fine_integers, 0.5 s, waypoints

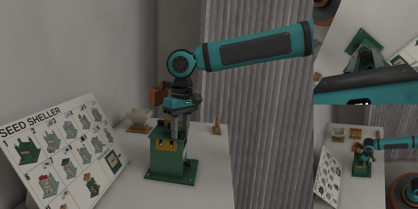R 556 -155 166, 0 -1 -100, 81 58 0, 36. Camera 659 550 446, -4 -97 -25, -100 4 1
55638,-15536,16551,14371,27862,-41,3637

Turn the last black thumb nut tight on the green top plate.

55715,-15331,16503,-4248,31000,8,3637
